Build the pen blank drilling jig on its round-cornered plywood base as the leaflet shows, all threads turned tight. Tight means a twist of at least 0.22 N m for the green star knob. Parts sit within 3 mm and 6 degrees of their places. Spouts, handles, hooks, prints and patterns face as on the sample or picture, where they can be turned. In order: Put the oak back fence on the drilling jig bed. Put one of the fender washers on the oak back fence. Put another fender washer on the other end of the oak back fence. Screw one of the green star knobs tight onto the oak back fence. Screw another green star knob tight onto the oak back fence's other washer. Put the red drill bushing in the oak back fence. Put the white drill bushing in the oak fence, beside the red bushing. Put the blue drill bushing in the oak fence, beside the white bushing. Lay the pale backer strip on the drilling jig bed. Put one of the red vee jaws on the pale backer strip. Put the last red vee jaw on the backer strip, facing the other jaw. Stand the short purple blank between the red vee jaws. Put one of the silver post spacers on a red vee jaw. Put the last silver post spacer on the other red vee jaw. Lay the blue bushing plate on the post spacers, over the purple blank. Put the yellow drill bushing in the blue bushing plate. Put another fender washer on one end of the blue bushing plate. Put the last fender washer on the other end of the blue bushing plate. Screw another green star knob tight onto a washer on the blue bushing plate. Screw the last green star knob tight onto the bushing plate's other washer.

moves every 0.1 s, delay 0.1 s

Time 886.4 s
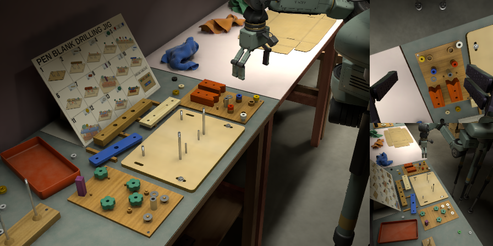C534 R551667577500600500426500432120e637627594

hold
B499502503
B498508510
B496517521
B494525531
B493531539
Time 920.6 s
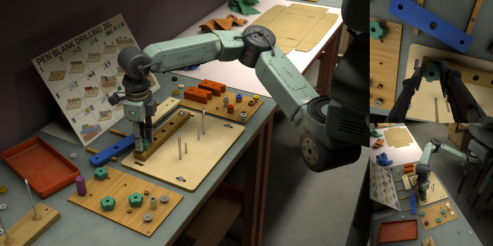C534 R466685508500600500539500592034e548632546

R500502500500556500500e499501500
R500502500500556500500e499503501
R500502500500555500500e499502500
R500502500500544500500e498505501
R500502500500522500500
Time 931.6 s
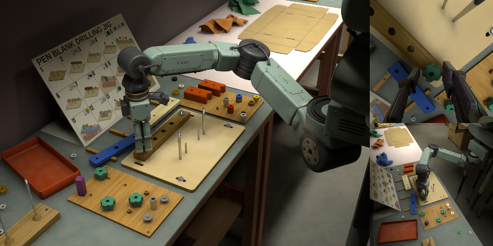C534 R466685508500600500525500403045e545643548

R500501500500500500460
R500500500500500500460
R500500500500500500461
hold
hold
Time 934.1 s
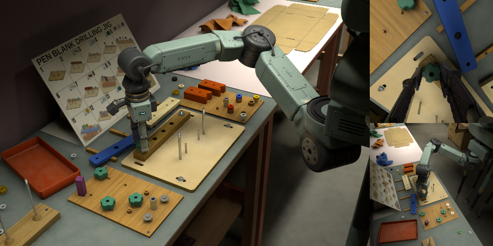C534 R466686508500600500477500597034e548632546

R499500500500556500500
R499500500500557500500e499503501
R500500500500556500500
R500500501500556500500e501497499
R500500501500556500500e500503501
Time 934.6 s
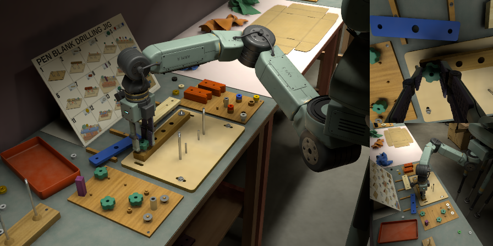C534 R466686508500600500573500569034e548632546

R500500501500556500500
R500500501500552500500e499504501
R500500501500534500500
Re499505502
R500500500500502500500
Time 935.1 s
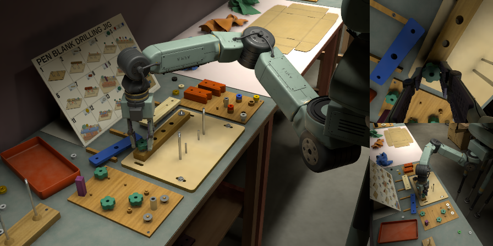C534 R466686508500600500600500494034e548633546

hold
hold
R500500501500500500511
hold
hold
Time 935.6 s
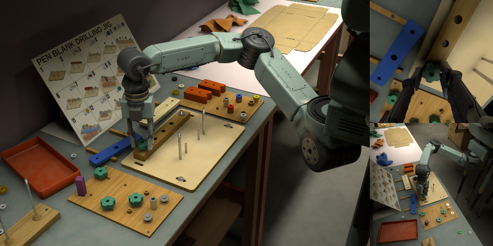C534 R466686508500600500600500493038e548633546

hold
R500500499500496500500
R500500499500476500500
R500500499500455500500
R500500500500445500500
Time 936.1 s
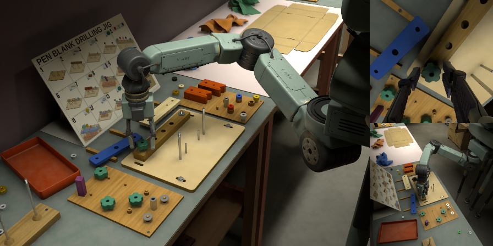C534 R466686508500600500598500517045e547634546

R500500500500445500500
R500500499500444500500
R500500499500444500500
R500500500500444500500
R501500500500443500500e500501500
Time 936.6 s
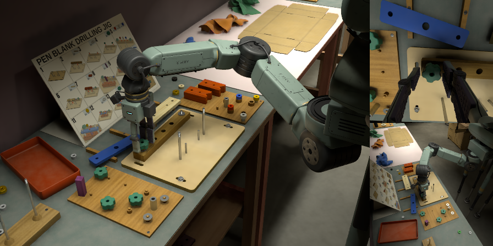C534 R466686508500600500535500594045e546641548

R500500500500444500500
R500500500500445500500
R500500500499445500500e501497500
R501500501500444500500
R501499501500444500500
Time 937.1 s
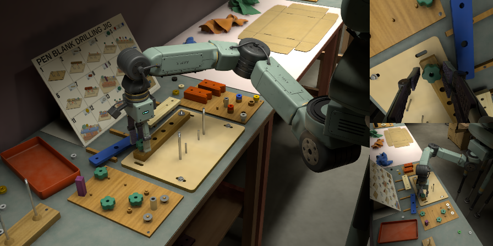C534 R466686508500600500437500578045e545642548

R500501500500443500500e500500500
R500501500500444500500e502494499
R501499500500444500500
R500499500500444500500e500504501
R499501501500444500500e502496500
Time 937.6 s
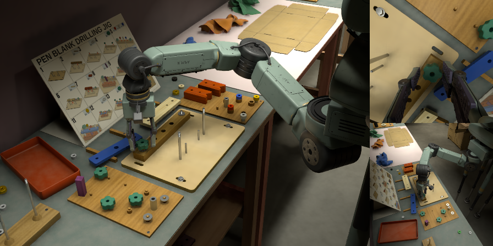C534 R467686508500600500401500484045e546642548

R500501501500444500500
R500500500500445500500
R499500500500443500500e500497499
R499500500500443500500
R500499500500444500500e499502500
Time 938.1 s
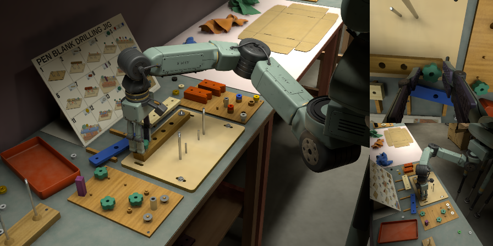C534 R466686509500600500465500406045e546642548

R500500500500448500500
R500500500500468500500
R500500500500488500500
hold
hold
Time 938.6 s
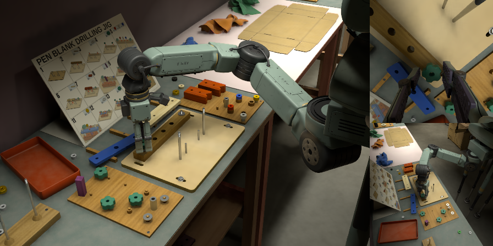C534 R466686508500600500525500403045e545644548

R500500500500501500460
R500500500500500500460
R500500500500500500460
R500500500500500500460
hold
hold
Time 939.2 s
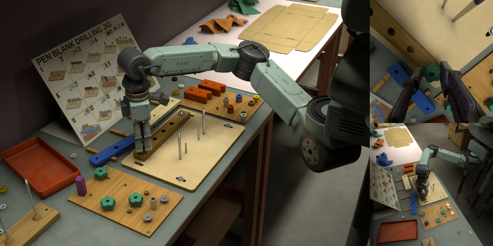C534 R466686508500600500525500403035e545644548

hold
hold
R500500500500504500500
R500500500500523500500
R500500500500543500500
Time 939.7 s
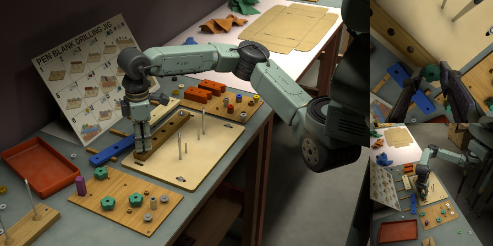C534 R466686508500600500523500403034e545644548

R500500500500553500500
R500500500500554500500
R500500500500554500500
R500500500500554500500
R500500500500555499500
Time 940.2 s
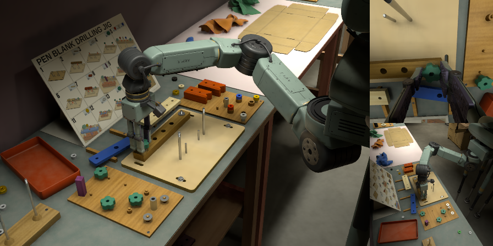C534 R466686508500600500437500423034e547639548

R500500500500555499500
R500500500500555500500
R500500500501555499500e501492497
R500500500500555499500e499498499
R500500500500555499500
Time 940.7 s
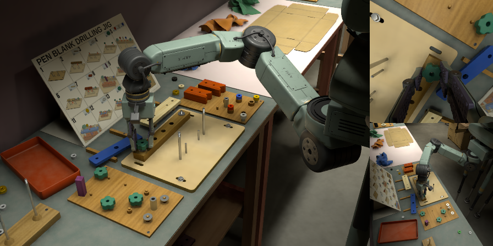C534 R466686508500600500401500513034e548632546

R500500500500554499500e499501500
R500500500500555499500
R500500500500555499500e498503500
R500500500500554499500e497505501
R500500500500555499500
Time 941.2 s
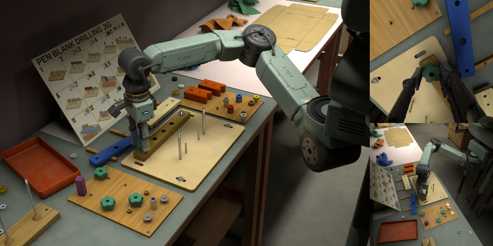C534 R466686508499600500459500591034e548632546

R500500500500555499500e499501500
R500500500500556499500
R500500500500555500500e500498499
R500500500500554500500e499504501
R500500500500554500500
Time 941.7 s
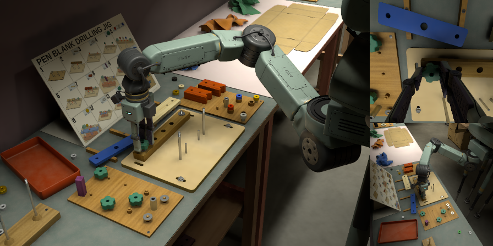C534 R466686508500600500557500582034e548631546

R500500500500555500500e500500500
R500500500500554500500e500503501
R500500500500554500500
R500500500500551500500e500502501
R500500500500532500500
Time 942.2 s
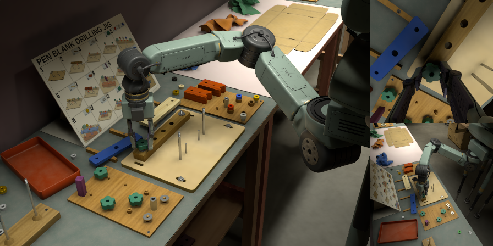C534 R466686508500600500600500495034e548631545

hold
hold
hold
R500500500500515500500e500500500
R500500500500530500500
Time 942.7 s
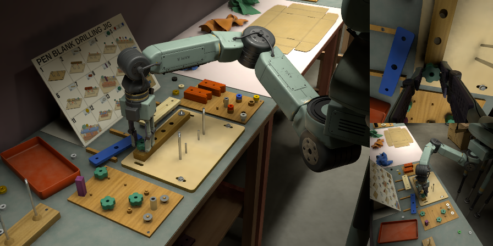C534 R466686508500600500594500467034e548632546

R500500500500534500500
R500500500500532500500
R500500500500520500500
R500500500500508500500
hold
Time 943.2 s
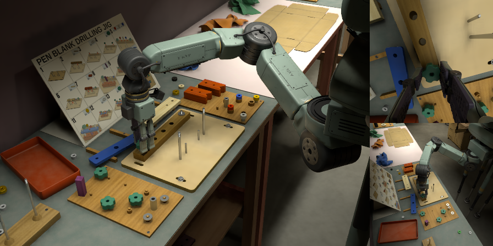C534 R466686508500600500566500425034e549629545

hold
R500500500500500500510
hold
hold
hold
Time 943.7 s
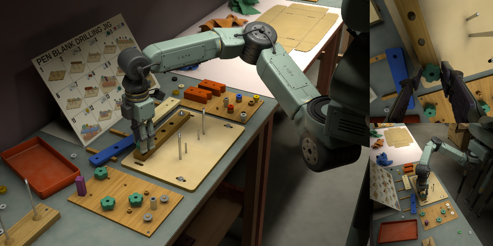C534 R466686508500600500565500424042e549629545

R500500500500496500500
R500500500500477500500
R500500500500456500500
R499500500500446500500
R500500500500444500500
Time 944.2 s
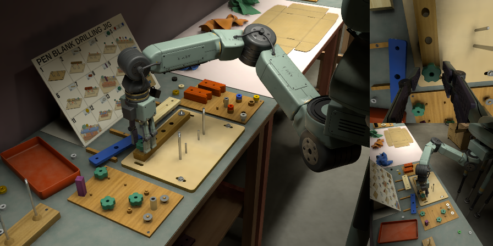C534 R466686508500600500586500450044e548631546

R500500500500444500500e495517504
R500500499500444500500
R500501499500445500500
R500500499500444500500
R500500500500443500500
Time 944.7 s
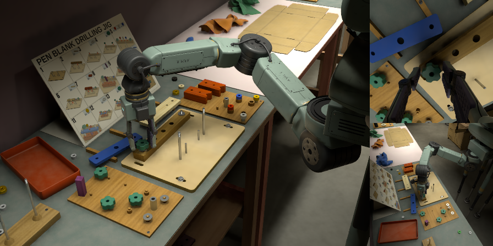C534 R466686508500600500587500549044e546639548

R500500500500443500500e499505501
R500500500500444500500e501498500
R501500500500447500500
R500500500500467500500
R500500500500488500500
